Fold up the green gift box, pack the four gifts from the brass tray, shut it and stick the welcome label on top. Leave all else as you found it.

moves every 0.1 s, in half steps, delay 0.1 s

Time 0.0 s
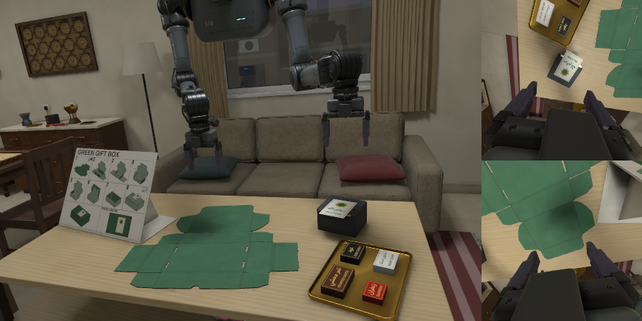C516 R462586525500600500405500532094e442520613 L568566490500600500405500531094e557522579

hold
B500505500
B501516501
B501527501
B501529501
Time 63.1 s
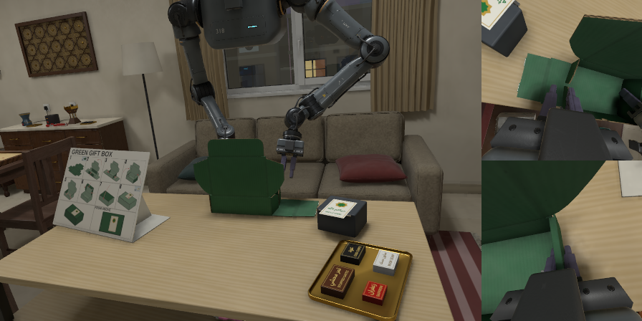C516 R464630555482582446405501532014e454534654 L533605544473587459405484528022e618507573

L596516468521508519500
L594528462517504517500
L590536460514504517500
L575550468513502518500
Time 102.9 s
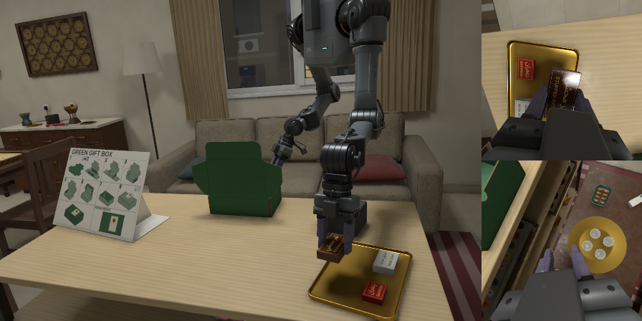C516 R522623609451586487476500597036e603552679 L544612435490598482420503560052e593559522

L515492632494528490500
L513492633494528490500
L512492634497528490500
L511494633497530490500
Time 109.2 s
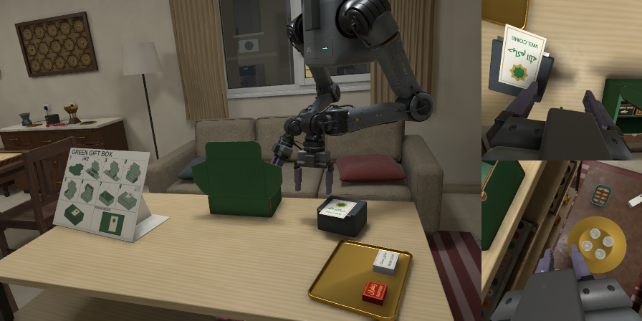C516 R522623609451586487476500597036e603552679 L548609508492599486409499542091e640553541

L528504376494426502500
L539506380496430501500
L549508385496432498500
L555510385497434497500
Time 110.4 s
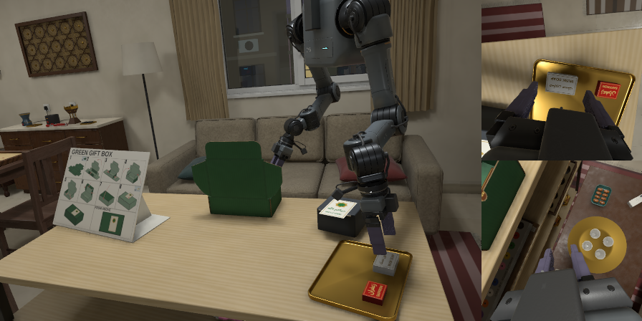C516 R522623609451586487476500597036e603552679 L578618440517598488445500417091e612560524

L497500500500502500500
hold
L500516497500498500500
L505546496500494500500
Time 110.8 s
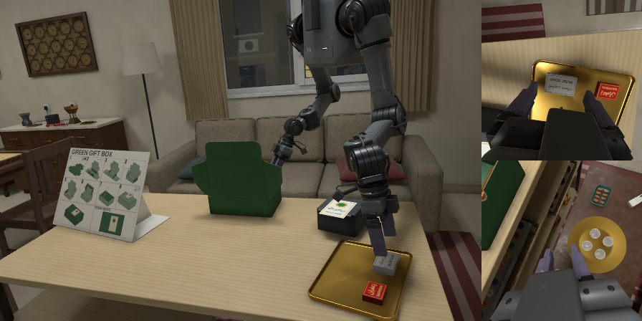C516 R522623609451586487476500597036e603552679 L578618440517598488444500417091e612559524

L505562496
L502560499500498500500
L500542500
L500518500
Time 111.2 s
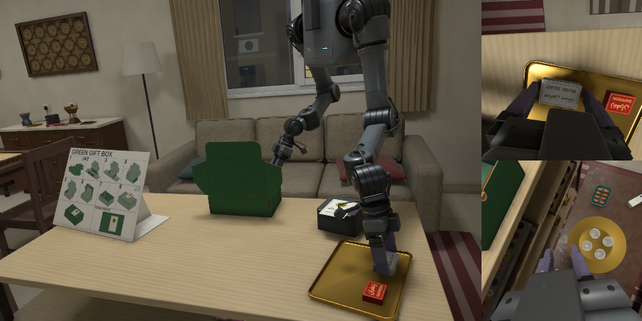C516 R522623609451586487476500597036e603552679 L579631439518598489447500415091e606560524

hold
L500500500
L500500500500500500496
hold
hold
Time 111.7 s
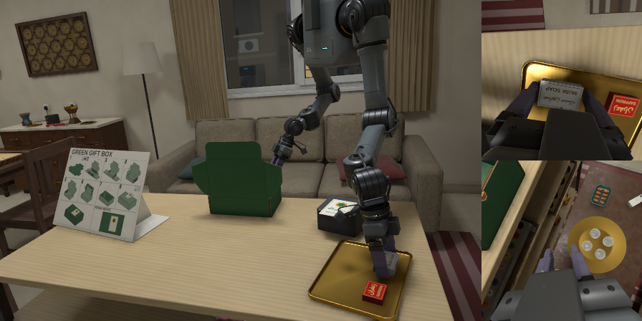C516 R522623609451586487476500597036e603552679 L579632439517598489447500415091e605560525

hold
L500500500500500500496
hold
L500500500500500500496
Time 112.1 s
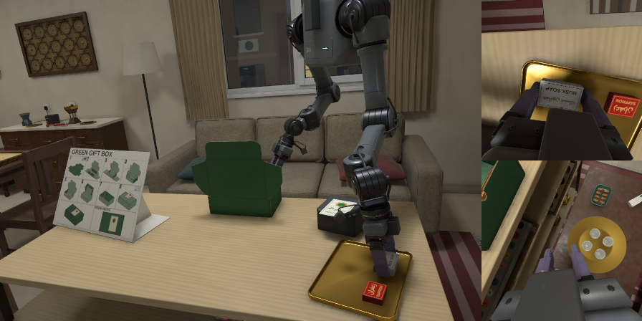C516 R522623609451586487476500597036e603552679 L579632439517598489447500415083e605560525

hold
L500500500500500500496
hold
L500500500500500500496
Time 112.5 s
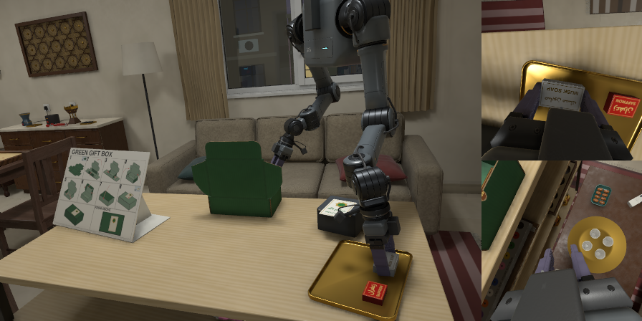C516 R522623609451586487476500597036e603552679 L579632439518598489447500415075e605560525

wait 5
L500450500
L497404505500502500500
L487406524500508500500
L473430549500514503500
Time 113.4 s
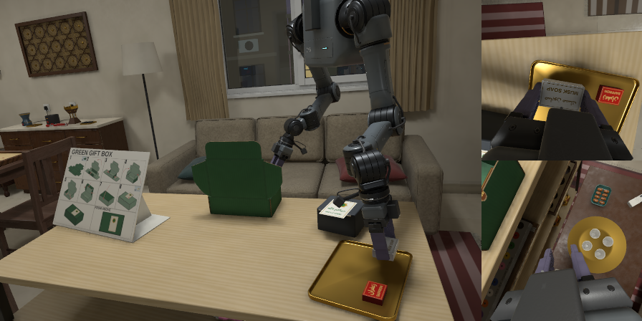C516 R522623609451586487476500597036e603552679 L578619440517598488446499416075e610560524

L455458583500522506500
L443480606500528506500e545498553
L438492616500532506500
L437492617498534507500
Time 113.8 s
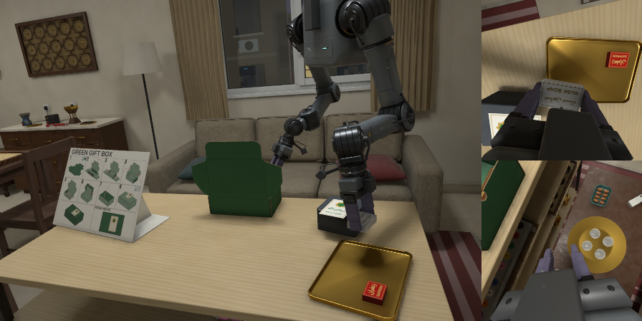C516 R522623609451586487476500597036e603552679 L568611460512598484431497427075e621559531

L435492618498534507500
L439492620500534506500
L446494622502536506500
L454496625505538506500
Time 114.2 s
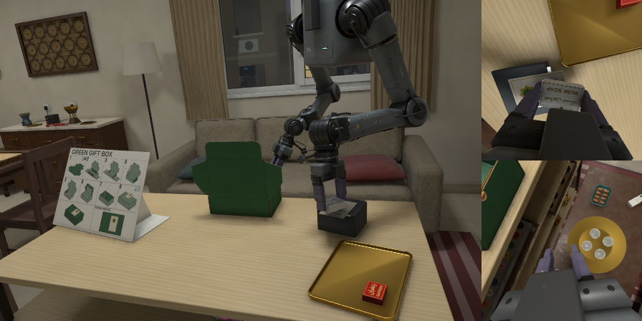C516 R522624609451586487476500597036e603552679 L554609486503598481415492448075e632556534

L464498630507540505500
L472498634510540502500
L474498630510540502500
L469500624510538502500
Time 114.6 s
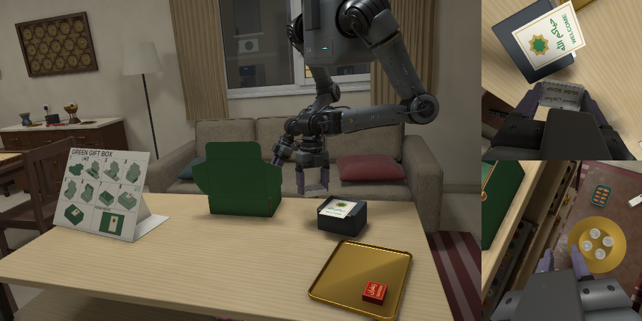C516 R523624609451586487476500597036e603552679 L547609515495599487404492475075e638553530

L450500605508534501500
L428500585504532499500
L404500563497528497500
L389500545493524498500
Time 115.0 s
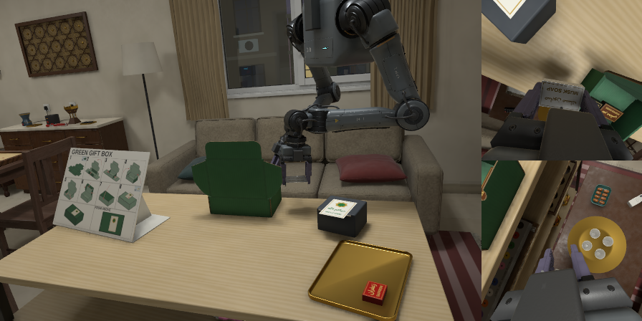C516 R523623609451586487476500597036e603552679 L535609537493599492400493500075e629556525

L381500536493522498500
L378500536492522497500
L378498533490522498500
L378498530492520499500
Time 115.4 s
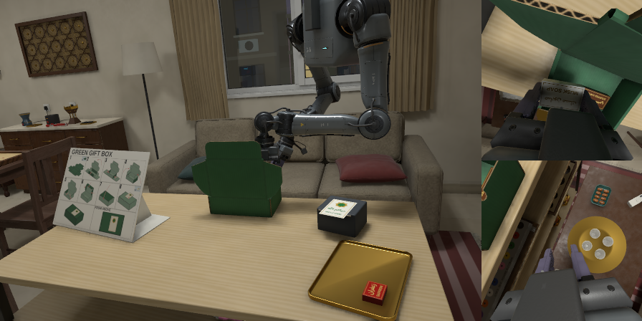C516 R522623609451586488476500597036e603552679 L508609545494599486402496517075e601560525

L381500530492520499500
L387504525492520499500
L415520499494514500500
L448534476497506500500
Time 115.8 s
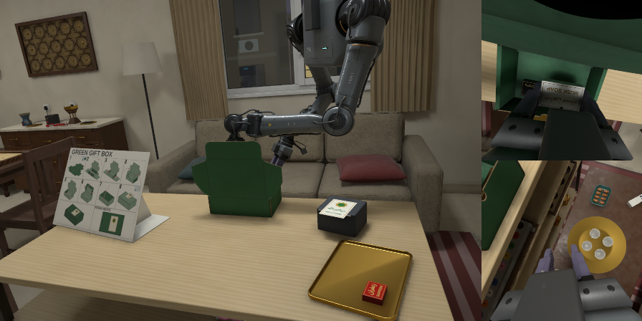C516 R522623609451586488476500597036e603552679 L483610551493598481405499532075e575557532

L479528476
hold
L502502499500500500500
L500500500
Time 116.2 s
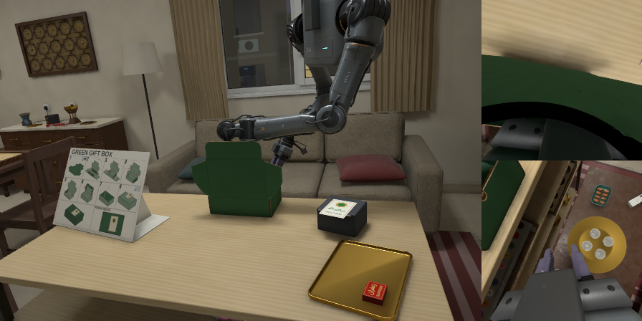C516 R522623609451586487476500597036e603552679 L478614547493598480406500533075e569555534

hold
hold
hold
L502528499
L502558499
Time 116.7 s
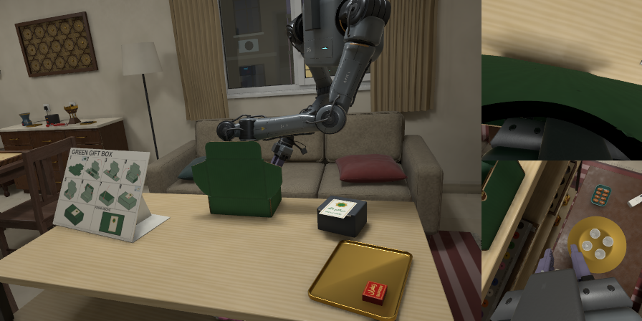C516 R522623609451586487476500597036e603552679 L478615547493598480406500533075e569555534

L500564500
L498556501
L498544501
L500534500
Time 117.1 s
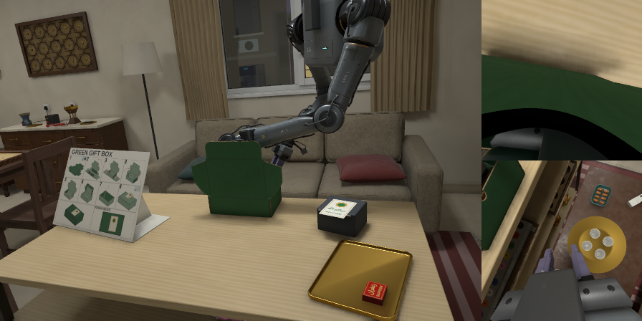C516 R522623609451586487476500597036e603552679 L478627547493598480406500533075e568555537

L500518497
hold
L500500500
hold
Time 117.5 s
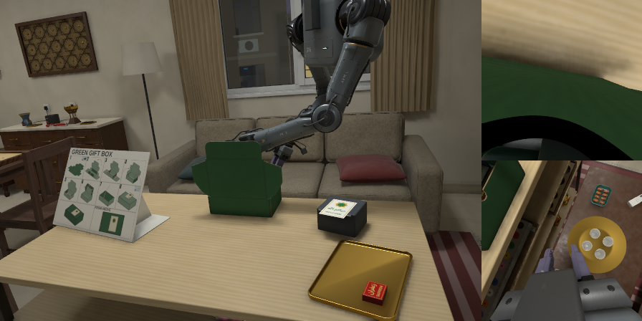C516 R522623609451586487476500597036e603552679 L478632547493598480406500533075e567554538

L501500502500500500510
L500498500500500500507
hold
hold
